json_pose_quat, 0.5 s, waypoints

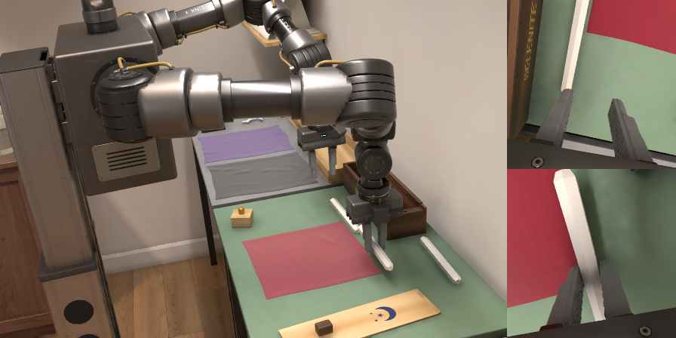R 529 -200 49, 0 0 -100, 99 -10 0, 19. L 518 68 120, 0 0 -100, -100 4 0, 38. Base. Camera 41 -1227 749, 20 89 -40, 96 -27 -10
{"right": {"position": [0.529, -0.200, 0.049], "rotation": [0.000, 0.742, 0.671, 0.000], "gripper": 0.019}, "left": {"position": [0.518, 0.068, 0.120], "rotation": [0.001, -0.692, 0.722, 0.001], "gripper": 0.038}, "base": [0.000, 0.000, 0.000]}

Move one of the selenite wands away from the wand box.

{"right": {"position": [0.459, -0.144, 0.048], "rotation": [0.001, 0.732, 0.682, 0.001], "gripper": 0.014}, "left": {"rotation": [0.001, -0.692, 0.721, 0.000], "gripper": 0.037}}
